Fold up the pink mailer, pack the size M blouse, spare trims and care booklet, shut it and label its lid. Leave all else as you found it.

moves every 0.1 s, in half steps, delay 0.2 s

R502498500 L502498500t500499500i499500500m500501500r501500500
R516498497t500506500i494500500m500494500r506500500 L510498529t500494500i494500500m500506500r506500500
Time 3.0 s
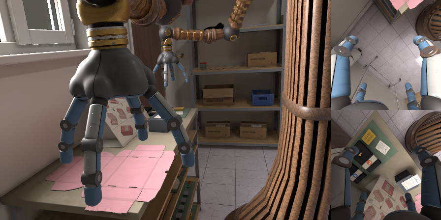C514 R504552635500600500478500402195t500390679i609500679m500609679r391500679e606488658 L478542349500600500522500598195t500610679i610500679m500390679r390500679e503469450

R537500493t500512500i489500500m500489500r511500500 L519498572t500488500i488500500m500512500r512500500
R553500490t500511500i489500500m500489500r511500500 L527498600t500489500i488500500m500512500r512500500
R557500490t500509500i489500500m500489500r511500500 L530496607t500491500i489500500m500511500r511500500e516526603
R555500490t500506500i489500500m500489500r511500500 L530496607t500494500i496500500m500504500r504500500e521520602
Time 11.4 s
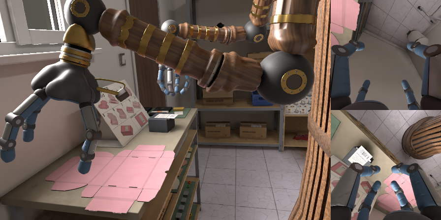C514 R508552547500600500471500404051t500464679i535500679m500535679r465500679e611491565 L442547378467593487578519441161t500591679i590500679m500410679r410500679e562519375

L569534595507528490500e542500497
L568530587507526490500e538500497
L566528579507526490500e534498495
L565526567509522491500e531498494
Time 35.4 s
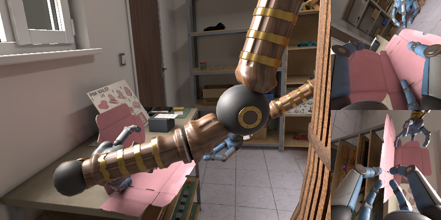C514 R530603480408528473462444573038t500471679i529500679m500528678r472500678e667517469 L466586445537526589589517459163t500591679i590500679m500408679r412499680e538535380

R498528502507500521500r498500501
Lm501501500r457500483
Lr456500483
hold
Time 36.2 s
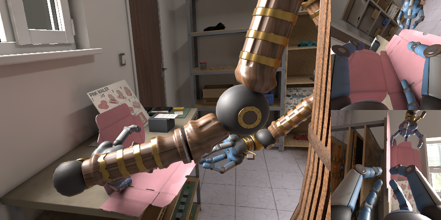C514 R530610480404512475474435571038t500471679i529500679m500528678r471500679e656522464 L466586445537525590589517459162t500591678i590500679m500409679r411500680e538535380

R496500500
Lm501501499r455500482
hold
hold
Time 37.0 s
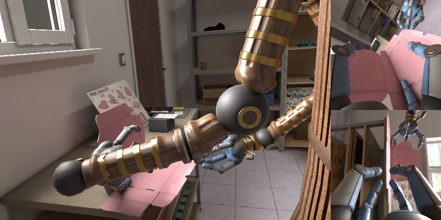C514 R530610480404512475474435571038t500471679i529500679m500528678r471500679e657523467 L466586445537526589589517458162t500591678i590500679m500409678r411500680e538535380

Re510500523
R495500480500508500500e507494492 Lr454500482
R489500453500518500500e505488460
R478500448500520498500e499492462
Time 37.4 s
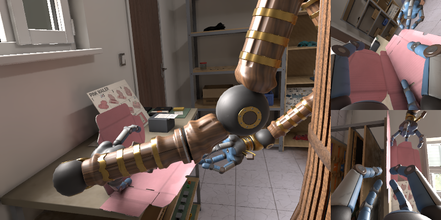C514 R529610479403512477475435572038t500471679i529500679m500528678r471500679e659522469 L466586445537526589589517459162t500591678i590500679m500409679r411500680e538535380

R469500464500514498500t500501500i499500500r501500500e493500483 Lm501501500
R463500479500508500500t500505500i495500500m500496500r505500500e486506499
R463500489e482510503
R464500495t500505500i495500500m500496500r505500500e482512503 Lm500501500
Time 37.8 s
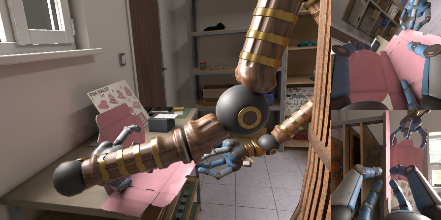C514 R523610471401512488483435574036t500472679i528500679m500528679r472500679e657522464 L466586445537525589589518458162t500591678i590500679m500409679r411500680e538535380

R468502498t500505500i495500500m500495500r505500500
R478500496t500501499i497500499m500498499r503500499
Rt500508496i487500494m500488494r513500494
Rt500501500i499500500m500498500r501500500
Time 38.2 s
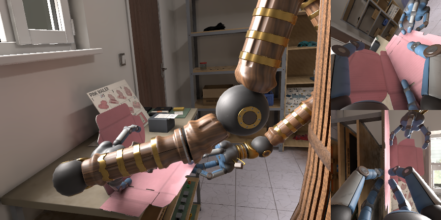C514 R517610470401512488483435574025t500478679i522500679m500523679r478500679e653524465 L466586445537525589589517458162t500591678i590500679m500409679r411500680e538535380

R500502500t500505498i492500496m500492497r508500496
Rt500510495i486500492m500487493r514500492
Rt500518489i475500483m500476484r525500483
Rt500513492i482500488m500482488r519500488
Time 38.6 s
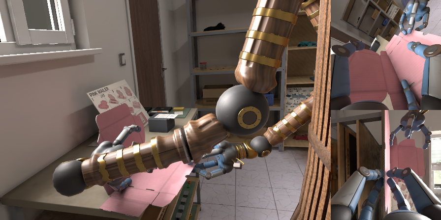C514 R517610470401512488483435574011t500484676i513500675m500514675r486500675e653524465 L466586445537525589589517458162t500591678i590500679m500409679r411500680e538535380

R500500500t500511494i484500490m499484491r516501490
Rt500511493i482499488m498483489r517501488
hold
Rt500512492i481499487m498482488r518502488
Rr519502487
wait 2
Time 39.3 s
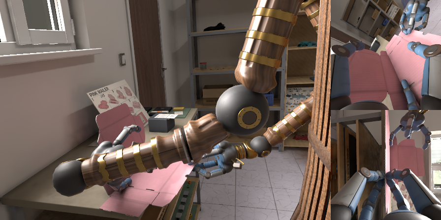C514 R516610470401512488483435574006t500487675i511500674m501512674r489499674e653524465 L466586445537525589589517458162t500591678i590500679m500409679r411500680e538535380

R493498514497492490500 Lr455499481
R486496527493486483500t500513491i478499485m498480486r520502486e523502566
R482494531493486481500t500516489i475499482m497477483r523503483e520504576
R484494527495488482500t500517488i473499480m497476482r525503482e518502582 Lm501501501r455502482
R488494521495492482500r524503482 Lr456503482
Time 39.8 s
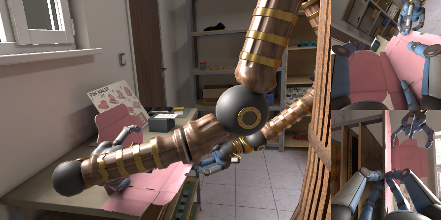C514 R514609474404520480472440575005t500487675i511500674m502512674r489499673e657525475 L465585444536526590589518459162t500591678i590500679m500409679r409497679e538535380

R491494515495496482500m496476482 Lr456504482
R493494512495496482500i473498480
R495494510495498482500 Lr456505482
R495494508497500482500 Lm501503500r456506482
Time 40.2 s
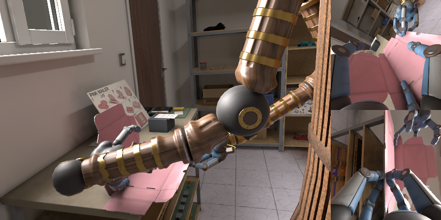C514 R512608476408530474461447575005t500487675i512500674m502512673r489499673e660524492 L465585444536526590589519459163t500591678i590500679m500408679r409496679e538535380

R498496506497500484500
R498496504497500486500 Lm502503500r456507482
R500496504497500488500m495476482r524505482
R500496502497500488500
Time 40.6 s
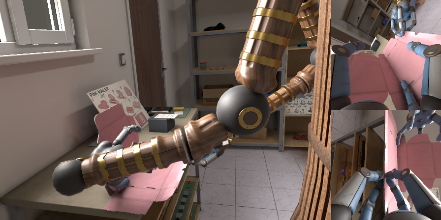C514 R512607477412539472455453576005t500487675i512500674m502512673r489499673e659523510 L465585445536526590589519459162t500591678i590500679m500409679r409497679e538535380

R500496502499500488500 Lm501502500r456507482
R500496502499500486500 Lr456507483
R500496502497502486500 Lr456508483
R500496502497502486500t501517489m494476483
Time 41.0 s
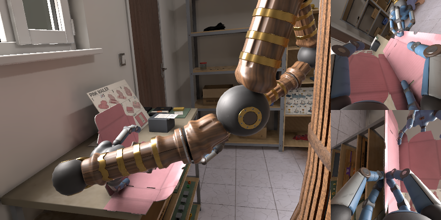C514 R511606477416545471452459577005t500487675i512500674m502512673r489499673e653520528 L465585445536526590589519459161t500591678i590500679m500410679r409498679e538535380

R500496502497500486500e439478598
R500496500497498486500
R500496500497500486500 Lr457508483
R500496500497500484500
